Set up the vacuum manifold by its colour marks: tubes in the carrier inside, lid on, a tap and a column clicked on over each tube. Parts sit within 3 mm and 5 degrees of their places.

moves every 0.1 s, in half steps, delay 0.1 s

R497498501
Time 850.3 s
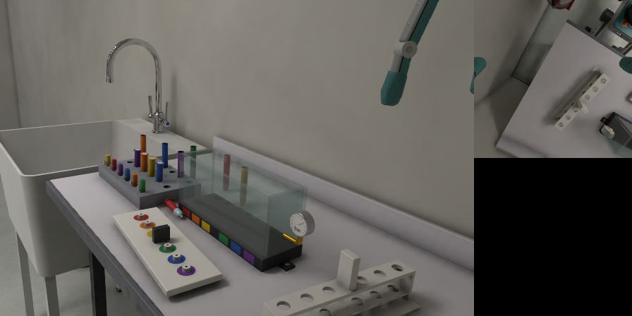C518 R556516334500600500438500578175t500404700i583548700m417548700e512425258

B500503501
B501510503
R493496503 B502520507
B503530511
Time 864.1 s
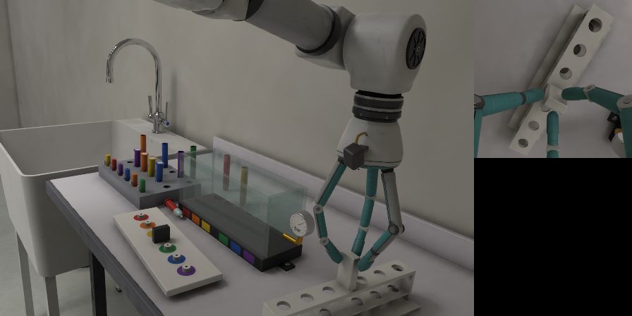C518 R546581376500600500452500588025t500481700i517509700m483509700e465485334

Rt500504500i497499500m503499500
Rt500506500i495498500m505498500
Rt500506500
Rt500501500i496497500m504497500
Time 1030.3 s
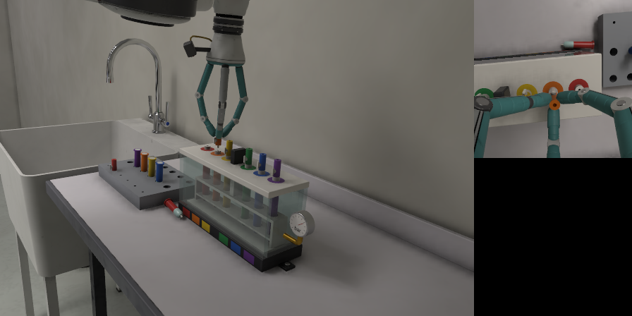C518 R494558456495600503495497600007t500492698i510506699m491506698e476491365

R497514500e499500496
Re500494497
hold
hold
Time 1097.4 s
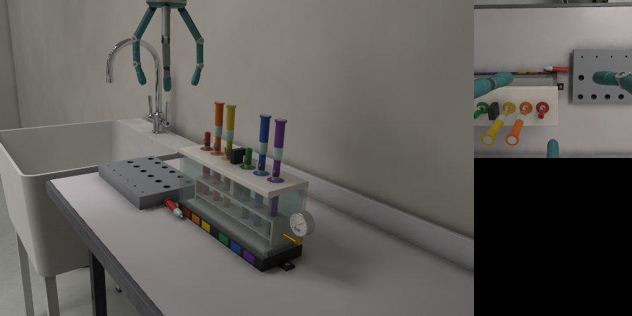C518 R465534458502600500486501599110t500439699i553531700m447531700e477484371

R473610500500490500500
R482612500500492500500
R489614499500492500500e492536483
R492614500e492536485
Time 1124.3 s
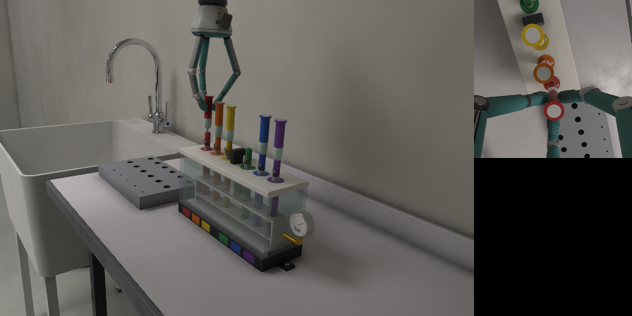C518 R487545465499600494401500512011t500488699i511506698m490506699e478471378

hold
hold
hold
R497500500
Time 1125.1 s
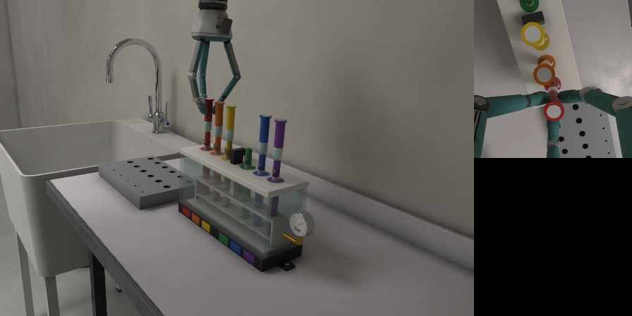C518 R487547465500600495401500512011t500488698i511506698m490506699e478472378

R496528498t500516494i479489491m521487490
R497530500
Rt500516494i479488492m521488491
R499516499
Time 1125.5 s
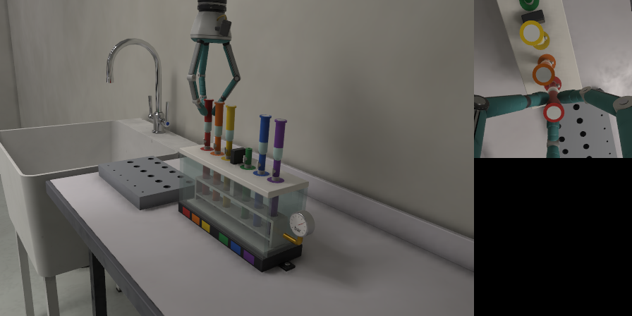C518 R487548465500600495401501512010t500489698i511506697m491506698e478473378

R497504497
R497498497e499492493
R497494497
R496492498
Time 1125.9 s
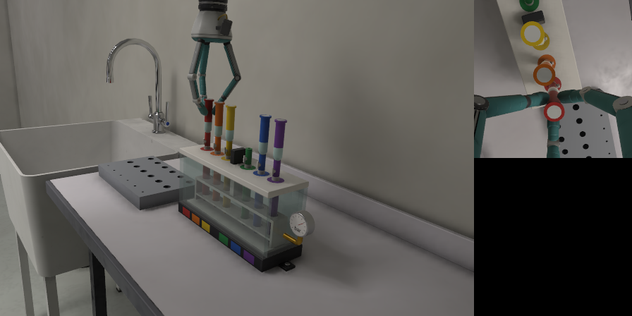C518 R487548465500600495401500512010t500489698i511506698m490506698e478472378

R496492498
Rt500513496i482490493m518489492
R496492498t500511497i486492494m515491494
hold
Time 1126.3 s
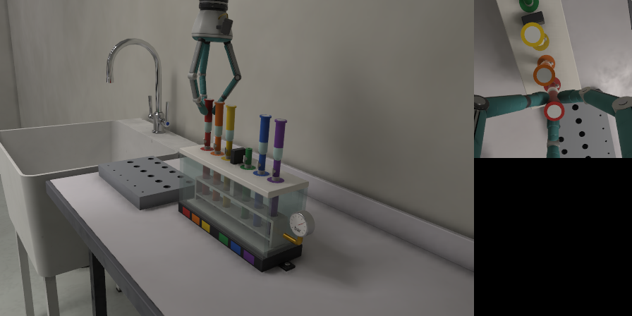C518 R487547465499600494401500512011t500489698i511506698m490506699e478471378

Rt500513496i483490493m517490493
Rt500515495i481489492m520489491
R496494501t500517494i479488491m522487490
hold
Rt500516494
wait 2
R497498500t500508497i489494496m511494496
R497502500t500501500i499500500m500500501
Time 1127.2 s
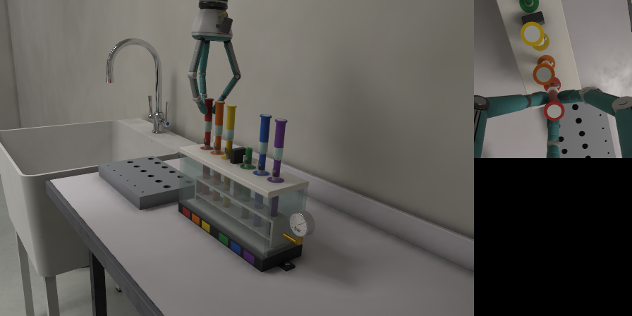C518 R487547465499600494401500512011t500489698i511506698m490506699e478471378

Rt500499500i501500500m499500500
Rt500498500i501501500m499500500
R496496498t500498500i501501500m499501499
R496492498t500498500i502501500m498501500
R496486498t500495500i505502500m495503500
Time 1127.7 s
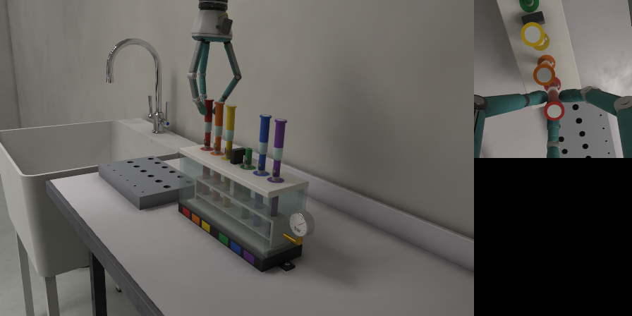C518 R487547465500600494401500512016t500486699i513508699m488507699e478471378

R497478500t500495500i504502500m495503500
R496456501t500496500m496502500
R493436504499502499500
R476428516496508496500t500499500i501501500
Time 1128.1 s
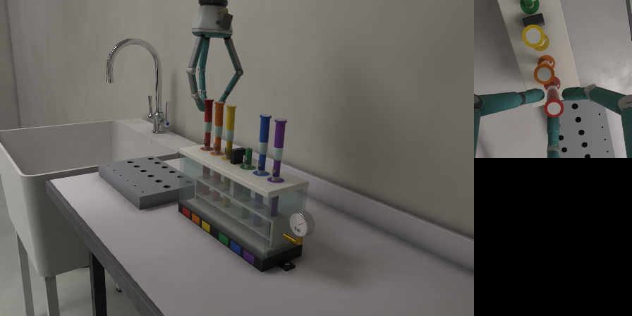C518 R487544465500600494401500512026t500481699i517510699m483510699e478470378

R459436532493516493500t500499500
R433466554489524488500t500499500
R415498570485532484500t500499500e491478601
R402528582484536479500t500500501
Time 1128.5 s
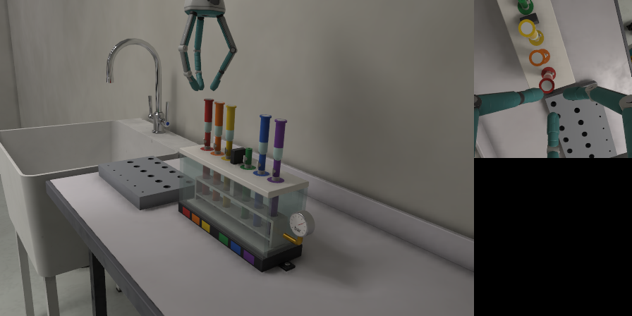C518 R482534469503600491402504520028t500479699i518511699m483510699e477466384

R399546585484540479500
R400562584486538478500
R403570581487538477500
R405578577490536477500i499500500e454524632
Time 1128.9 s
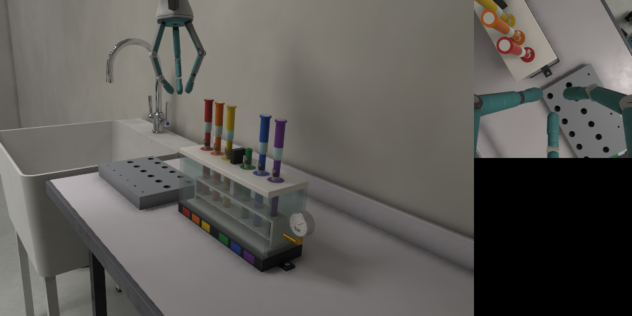C518 R467540482511597480410518539028t500479700i518511699m482510699e474465406

R406582575490536477500
R408584574491534475500
R412588573491532475500
R414592572494530476500
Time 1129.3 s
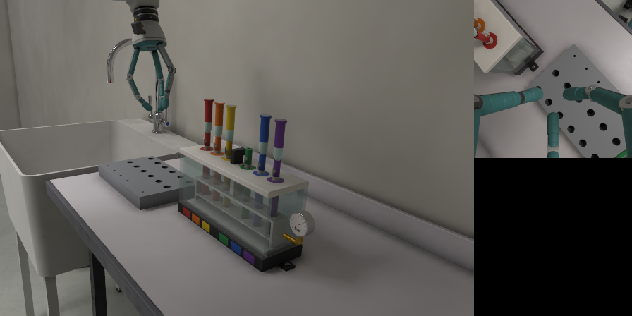C518 R452554495519594471423533555028t500479700i518511699m482510699e464470429

R415596567494530476500
R418600565496528477500e399566609
R423602561496526477500
R430606557497522479500
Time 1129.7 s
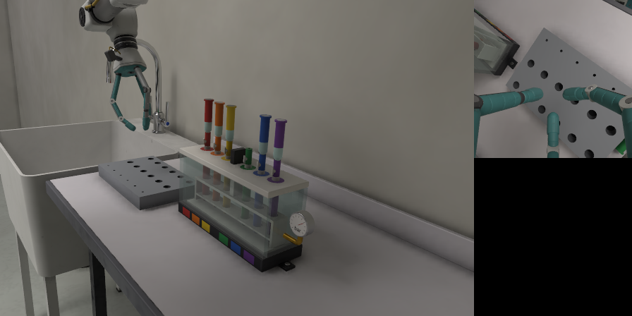C518 R439570506526589462439545565028t500479700i517511699m482510699e449480449

R439604549498520480500
R456592534499514484500
R472570520
R487542509
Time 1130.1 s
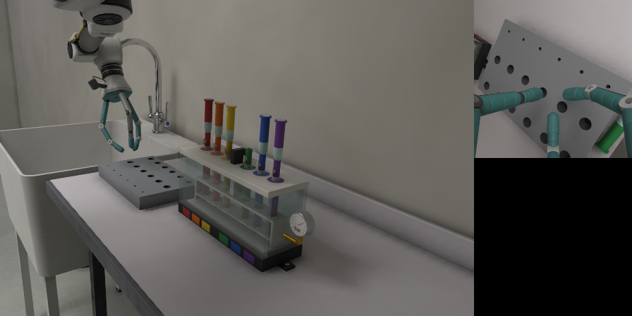C518 R429587514531585456453553571028t500479700i517511699m482510699e431493462

hold
R497504500501500499500
hold
hold
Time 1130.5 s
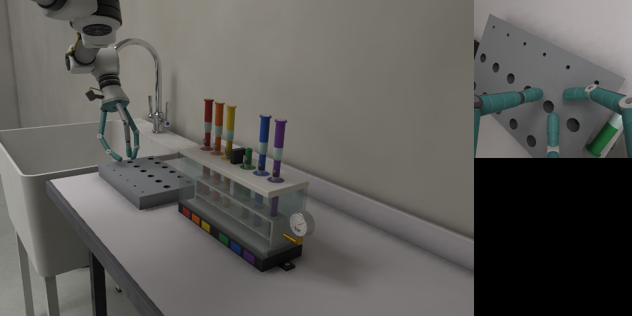C518 R428593515532584456455554571028t500479700i517511699m482510699e427497464

hold
B501504500
B504516500
B508531499
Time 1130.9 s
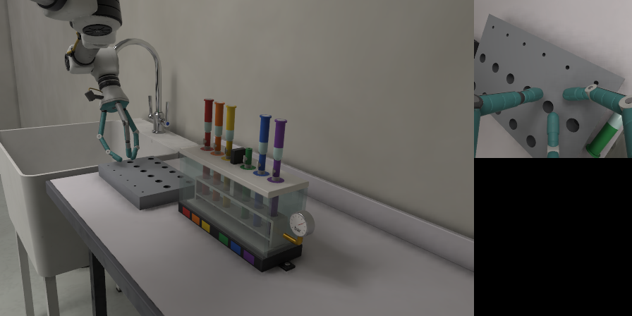C518 R428593516532584457455554572028t500479700i517511699m482510699e427497464

B511542499
B511542499
B509532500
B504514500
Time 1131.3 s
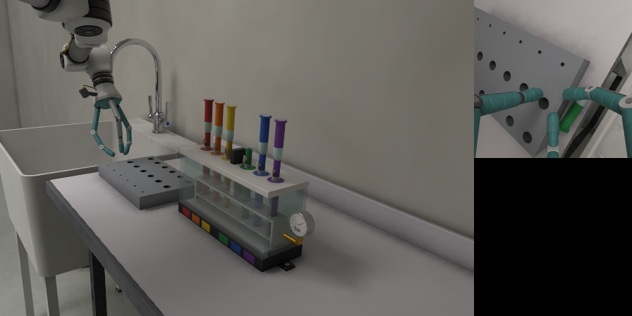C518 R418593528532584456455554572028t500479700i517511699m482510699e415498477

hold
hold
hold
hold
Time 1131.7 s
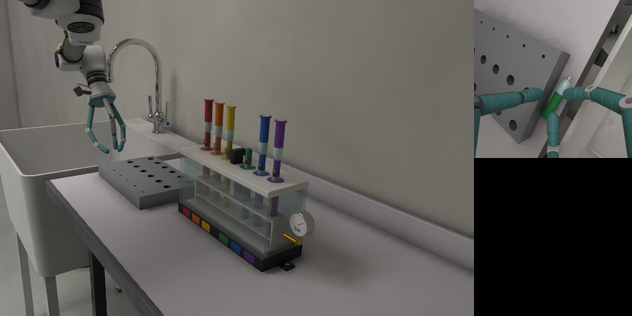C518 R414593532533584456456555571028t500479700i517511699m482510699e416497479

hold
hold
hold
hold
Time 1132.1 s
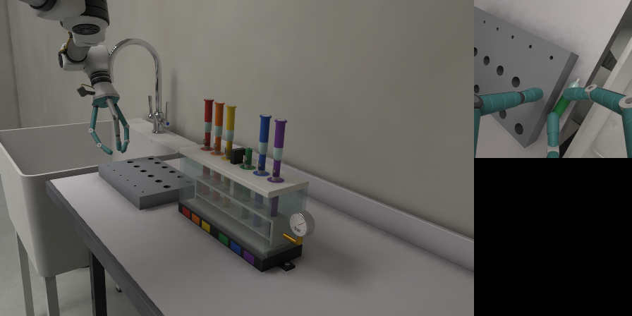C518 R417593530532584457455554572028t500479700i517511699m482510699e415497479

R499498499
hold
hold
hold
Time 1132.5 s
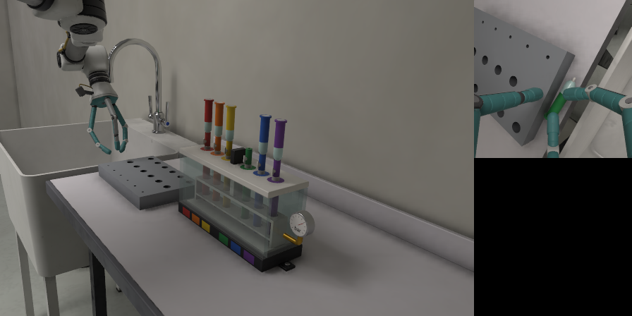C518 R416593531532584456456554572028t500479700i517511699m482510699e415497479

R496504498501498499500
R496510498
R496520498
R497526500501500499500
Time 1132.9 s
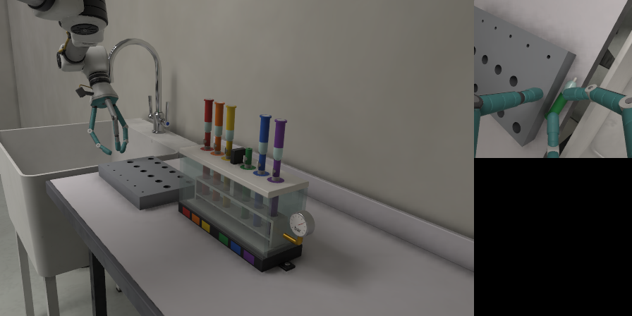C518 R416594531532584457455554572028t500479700i517511699m482510699e415498479

R497534500
R497536500
R499532499
R497528497
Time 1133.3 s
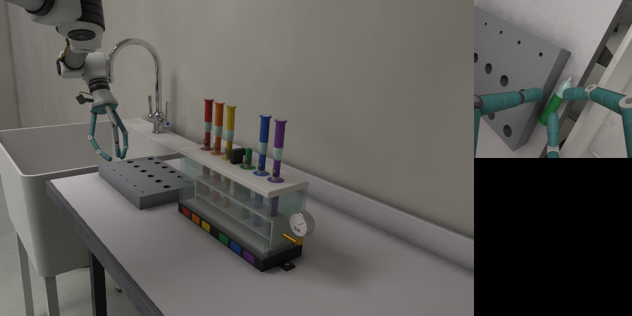C518 R416599531533584458455553572028t500479700i517511699m482510699e413501479

R497518497
hold
hold
hold
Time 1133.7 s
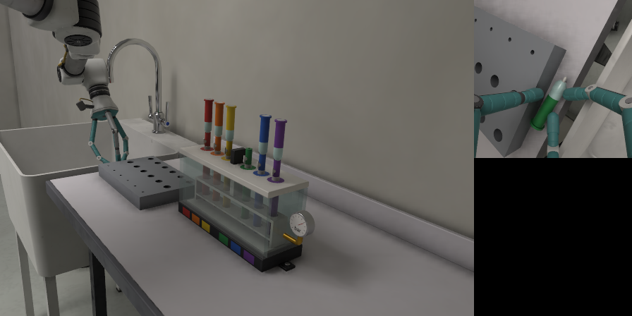C518 R416603531533584458456553572028t500480700i517511699m482510699e411504479

hold
R497502500
R496506501
R496510501499498501500
R496510501
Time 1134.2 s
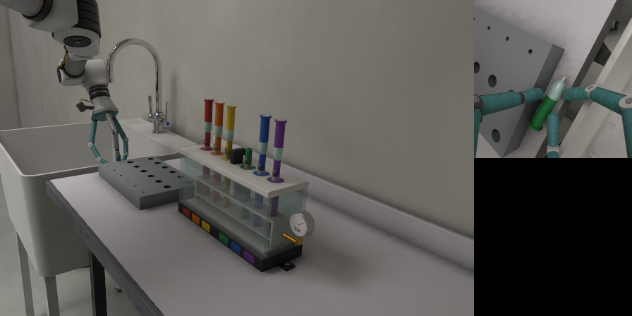C518 R416603531533584458455553572028t500480700i517511699m482510699e411504479

hold
R499500499
hold
Rt500503500i499499501m502499501
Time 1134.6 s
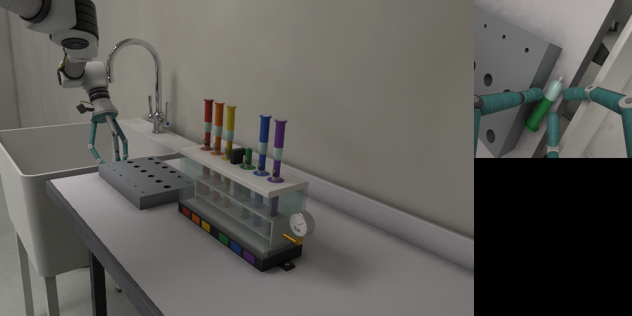C518 R416605531533584457454554571028t500480700i517510699m483510699e410505480

Rt500506500i497498501m503498501
Ri496497500m504497500
Rt500501500i495497500m505497500
Rt500503498i496497498m504497498
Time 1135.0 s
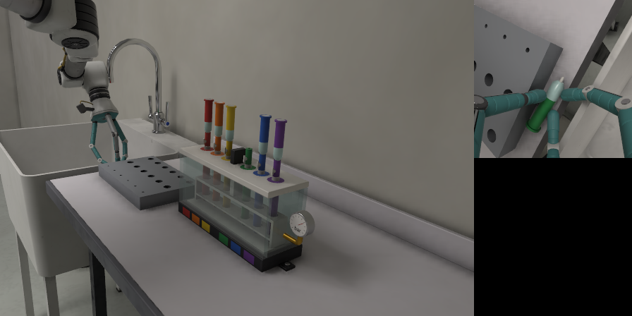C518 R416605531533584457454554571020t500484700i515509700m486509700e410505479

Rt500508497i491495496m508495496
Rt500509497i491494496m509494496
hold
hold
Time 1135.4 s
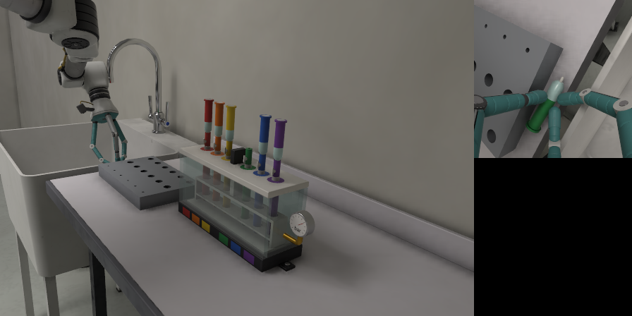C518 R416605531533584457455554571011t500485699i508507697m492507697e410505479

R499498499t500508498i497496499m502495499
hold
hold
R497498497
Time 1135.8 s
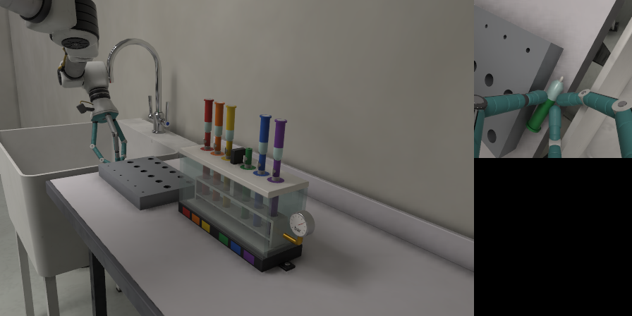C518 R416605531533584457454554571010t500486699i508507698m493507698e410505479

R496496496
R492494494
R486494491i498494498m503494498
R484494491
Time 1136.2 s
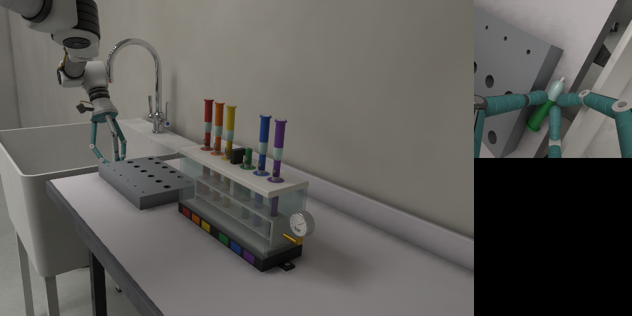C518 R416605530533584457454554571010t500486699i507508698m492507698e411505479

R485496489
R488496492
hold
hold
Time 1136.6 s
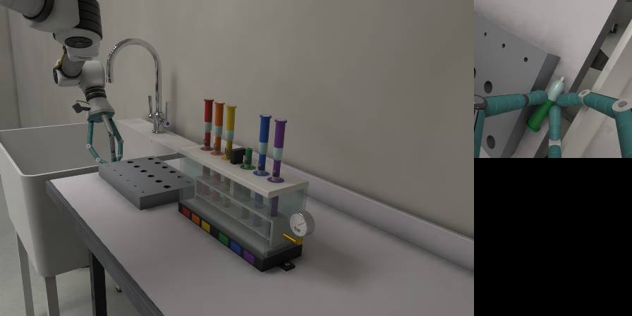C518 R414604529533584457455554571010t500486699i507507698m492507698e412505479

hold
hold
R482500486
R465500475i498493498m502493498e509494498
R452500465500498500500
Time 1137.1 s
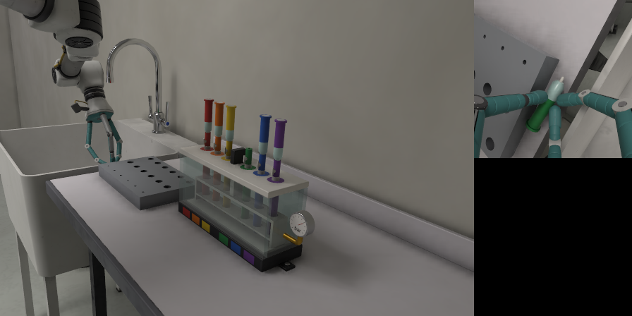C518 R412604528533584457454554571010t500486699i507507698m492507698e412505478

R447498462
R443498457
R443498457
R443498457
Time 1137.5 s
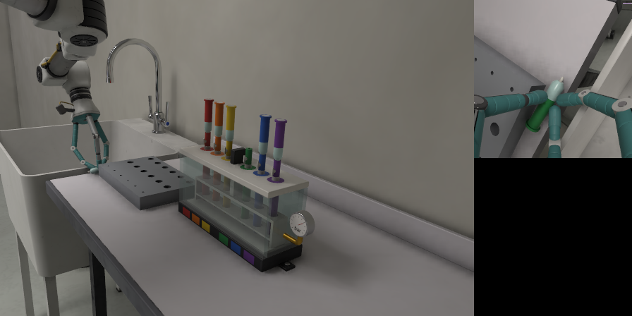C518 R404604522533584458454553571010t500486699i507507698m492507698e415503477

R443498457
R446498457500502500500i499493499e506500497
R451498460500504500500
R466496468501508501500
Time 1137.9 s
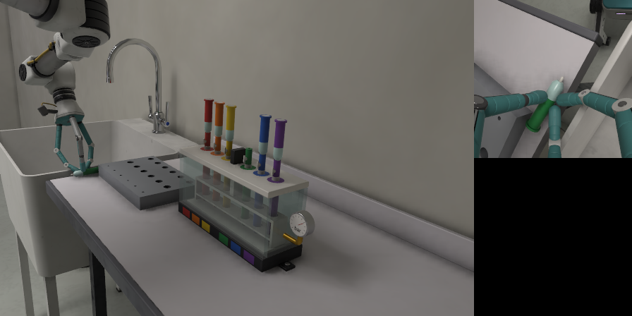C518 R395604515533585458454553571010t500486699i508507698m492507698e417504476

R481496476501510501500i496496498m503495498
hold
hold
hold
